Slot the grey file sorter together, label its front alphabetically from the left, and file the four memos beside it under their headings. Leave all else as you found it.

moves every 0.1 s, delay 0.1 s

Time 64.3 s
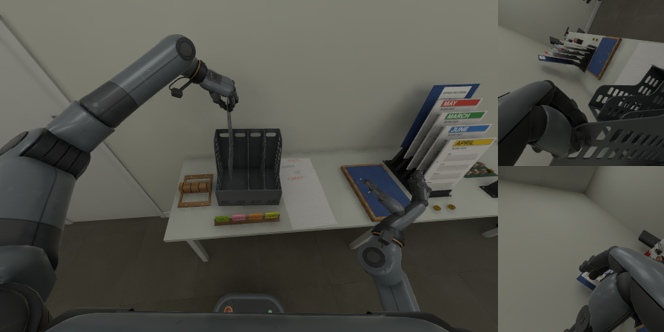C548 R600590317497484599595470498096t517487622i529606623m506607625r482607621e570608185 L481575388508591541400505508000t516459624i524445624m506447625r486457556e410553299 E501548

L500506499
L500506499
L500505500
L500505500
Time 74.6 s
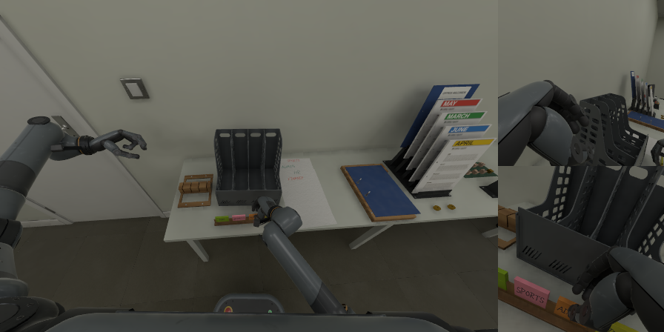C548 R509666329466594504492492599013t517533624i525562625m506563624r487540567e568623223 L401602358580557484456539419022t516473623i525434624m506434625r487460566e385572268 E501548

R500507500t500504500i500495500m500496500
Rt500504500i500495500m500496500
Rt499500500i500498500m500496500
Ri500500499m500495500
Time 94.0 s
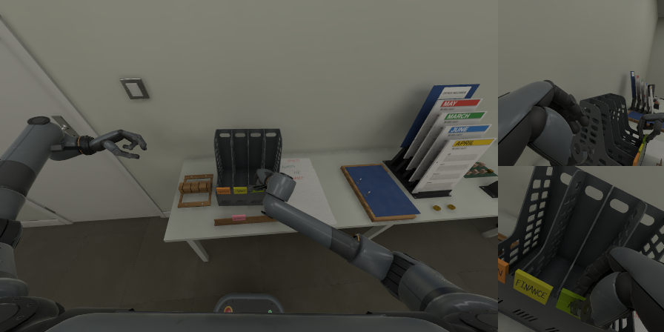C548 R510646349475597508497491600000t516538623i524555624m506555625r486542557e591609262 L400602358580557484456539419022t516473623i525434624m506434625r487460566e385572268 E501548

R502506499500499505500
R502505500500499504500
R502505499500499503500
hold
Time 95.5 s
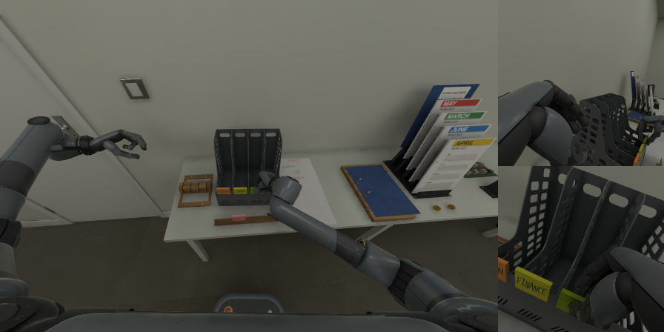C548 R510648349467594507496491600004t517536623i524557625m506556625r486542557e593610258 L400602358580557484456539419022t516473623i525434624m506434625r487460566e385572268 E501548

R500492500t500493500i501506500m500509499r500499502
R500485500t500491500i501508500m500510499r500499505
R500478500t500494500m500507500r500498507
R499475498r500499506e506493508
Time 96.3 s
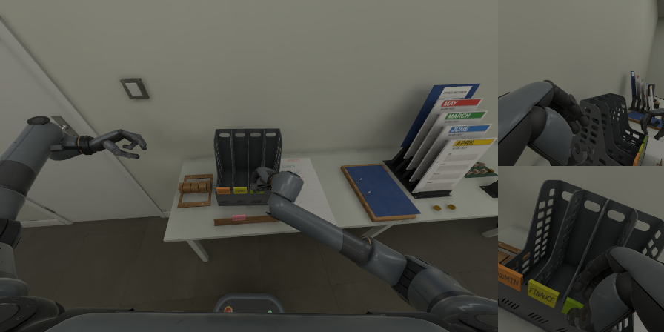C548 R506637342467594506495492600023t517527623i525566625m506567625r487540566e594609258 L400601358580557484456539419022t516473623i525434624m506434625r487460566e385572268 E501548

R471521472
R473530479499498500500
R478537487e487508493
R484538493500499501500
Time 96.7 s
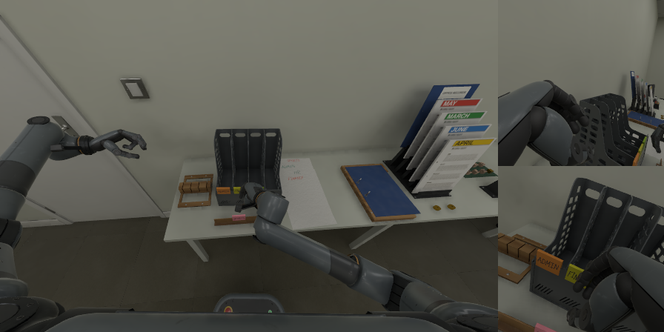C548 R495645330466594505493492599023t517527623i525566625m506567625r487540566e588615253 L400601358580557484456539419022t516473623i525434624m506434625r487460566e385572268 E501548

R492531496500499501500
R497521498
R500510499
hold
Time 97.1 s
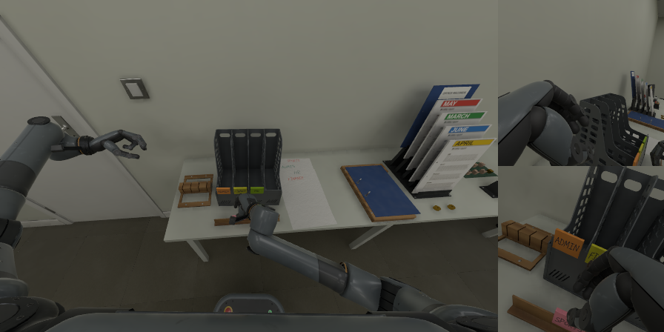C548 R490659328465594504492492599023t517527623i525566625m506567625r487540566e584617250 L400602358580557484456539419022t516473623i525434624m506434625r487460566e385572268 E501548

hold
hold
R501511500t500504500i500495500m500494500
R502523499
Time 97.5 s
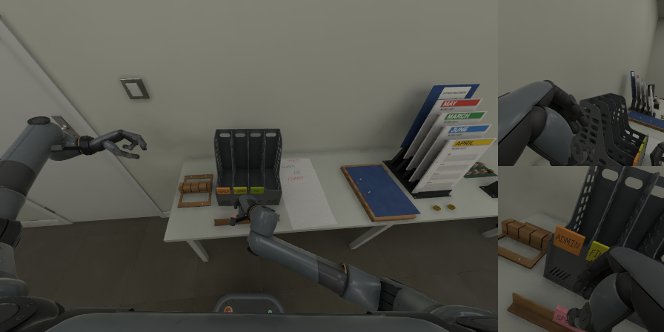C548 R490660328465594504492492599023t517527623i525566625m506567625r487540566e584617250 L400602358580557484456539419022t516473623i525434624m506434625r487460566e385572268 E501548

R501524499t500504500i500495500m500494499
R500519499t500504500i500495500m500494499
R500512500t500504500i500495500m500495500
R501507500t500504500i500495500m500496500
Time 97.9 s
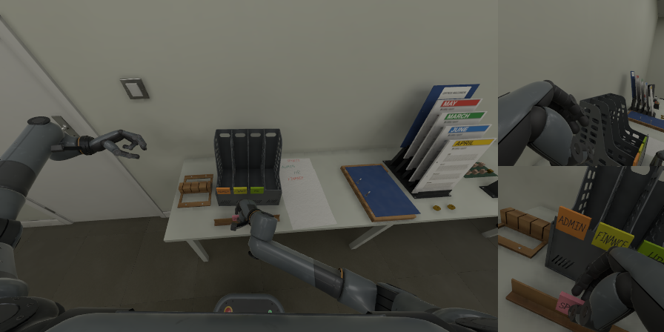C548 R491669327465594504492493599010t517533623i525559625m506558624r487540566e582618248 L400602358580557484456539419022t516473623i525434624m506434625r487460566e385572268 E501548

Rt500504500i499495500m500495500
Rt500504500i499494500m500499500
Rt501504499i500497499m500498499
Rt502516494i499492496m500492496r500500498
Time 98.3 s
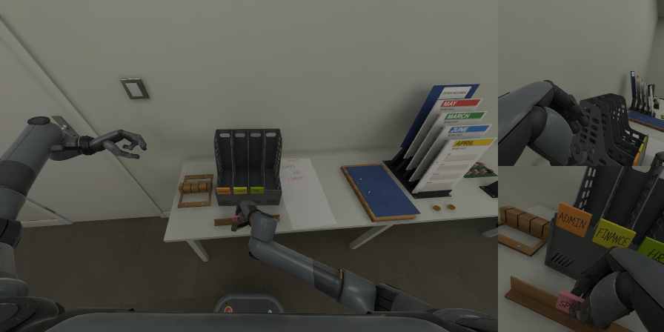C548 R491670328465594504492492599004t517535624i524555626m506556625r487540566e582618247 L400602358580557484456539419022t516473623i525434624m506434625r487460566e385572268 E501548

Rt503527488i499486493m500486493r500500497
Rt504529486i499484493m500485492r500500497
R500496500t504529486i499483492m500484491r500500497e503498504
R500490500r500500497
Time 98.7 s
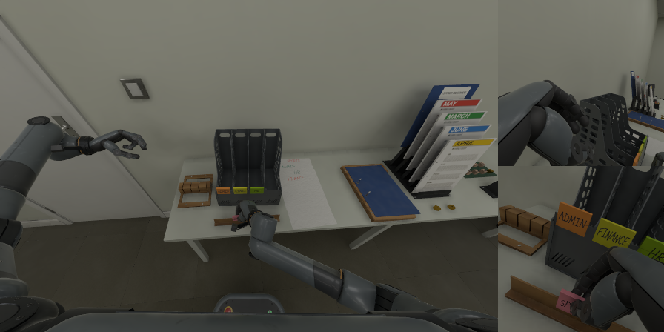C548 R491670327465594504492492599001t517538623i524555625m506555625r487540563e582618247 L400602358580557484456539419022t516473623i525434624m506434625r487460566e385572268 E501548

R500482500r500500497
R502474500r500500497
R513466502500501498500
R525461505500502497500r500501498e522489506
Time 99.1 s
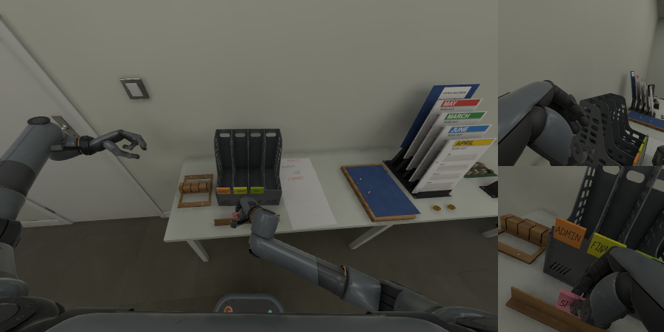C548 R492661327465594504492492599000t516538623i524555625m506555624r487540559e584617249 L400602358580557484456539419022t516473623i525434624m506434625r487460566e385572268 E501548

R536462507500502497500e528485505
R542465511500503496500e529483503
R545472516500504496500r500501499e527482503
R546479522500503496500e525481505
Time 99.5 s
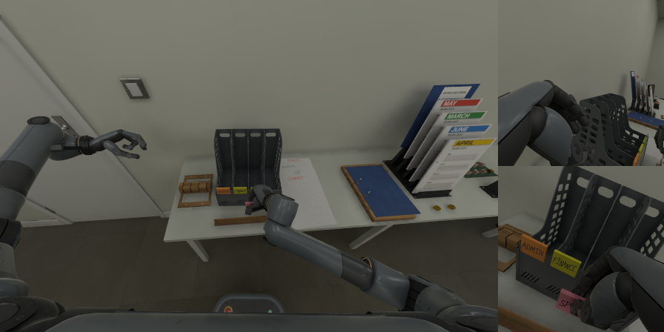C548 R507646331470595506495492600000t516538623i524555625m506555624r487541558e594611251 L400601358580557484456539419022t516473623i525434624m506434625r487460566e385572268 E501548

R545487529500503496500e521481507
R541492533500503497500e516482509
R529498528
R516501519
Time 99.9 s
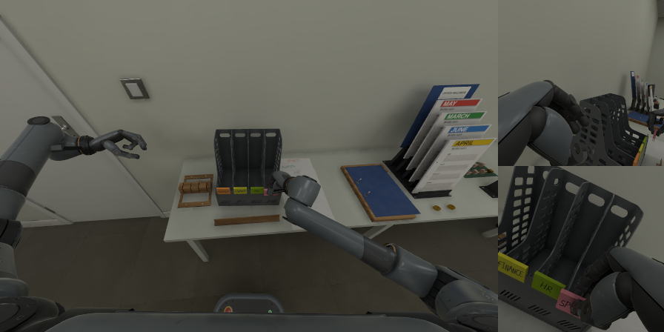C548 R526641344475597507499493600000t516538623i524555625m506555624r487542557e604604253 L400602358580557484456539419022t516473623i525434624m506434625r487460566e385572268 E501548

R506502509501500499500
hold
hold
hold
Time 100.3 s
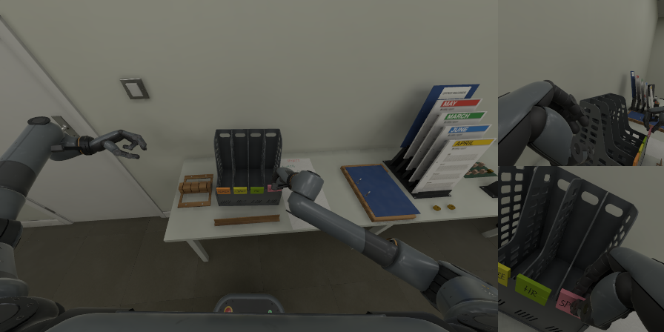C548 R528641347476597508499492600000t516538623i524555625m506555624r487542557e605602255 L400602358580557484456539419022t516473623i525434624m506434625r487460566e385572268 E501548

hold
hold
R500502501
R499503503499500500500
R499503504
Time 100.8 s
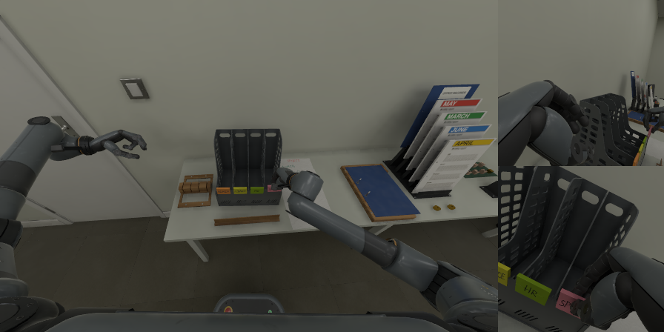C548 R528642348476597508499492600000t516538623i524555625m506555624r487542557e604602255 L400602358580557484456539419022t516473623i525434624m506434625r487460566e385572268 E501548

R500503505
R500502504
R500503502
R500505501
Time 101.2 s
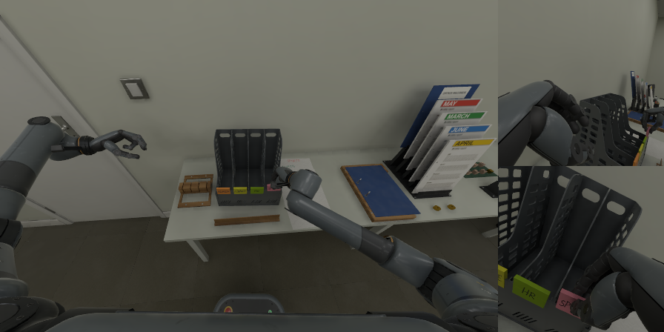C548 R528643349476597507499493600000t516538623i524555625m506555624r487542557e603602256 L400602358580557484456539419022t516473623i525434624m506434625r487460566e385572268 E501548

R500506500
R500506500
R501506499500499503500
R502506499500499505500
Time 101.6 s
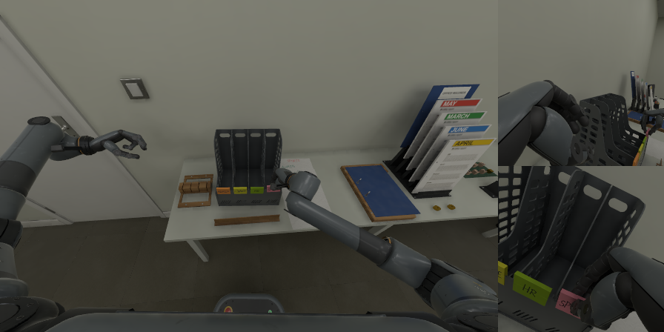C548 R528646350475597507499493600000t516538623i524555625m506555624r487542557e603603256 L400602358580557484456539419022t516473623i525434624m506434625r487460566e385572268 E501548

R503506499500499505500
R502505500500499504500
R502505500500499504500
R501504500500499504500
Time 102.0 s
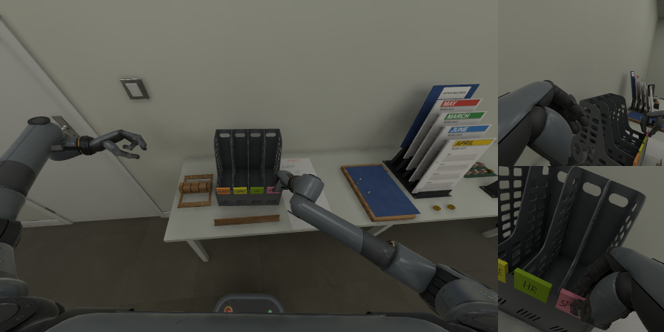C548 R528648349469595506498493600000t516538623i524555625m506555624r487542557e604603254 L400602358580557484456539419022t516473623i525434624m506434625r487460566e385572268 E501548

R501503499
R501502499
hold
hold
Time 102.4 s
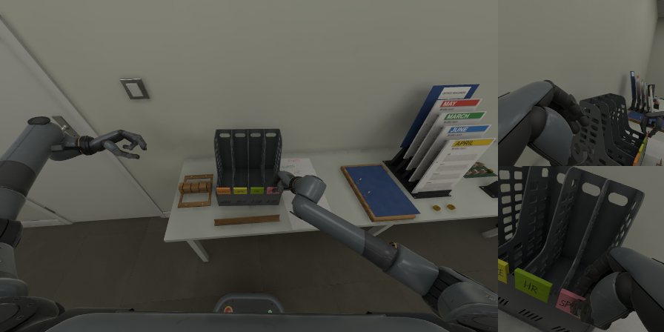C548 R529648349466594506497492600000t517538623i524555625m506555624r487542557e605603253 L400602358580557484456539419022t516473623i525434624m506434625r487460566e385572268 E501548

Rt502516494i499490496m500491495
R501501500t500502500i500499500m500499500
Rt500499500i500501500m500501500
R500501500t500499500i500502500m500502500
R500500500t500499499i500502499
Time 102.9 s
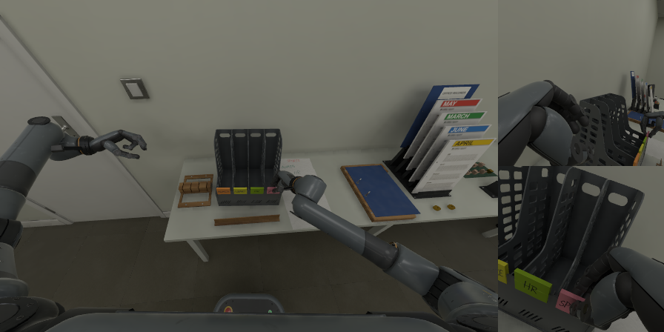C548 R529648349466594506497492600003t517536623i524556625m506556625r487542557e605603253 L400602358580557484456539419022t516473623i525434624m506434625r487460566e385572268 E501548

R500498500t500498500i500502500m500502500
R500492500t500492500i501508500m500508500r500499503
R500485500t500492500i501508500m500509500r500499505
R500478500t500494500r500498506
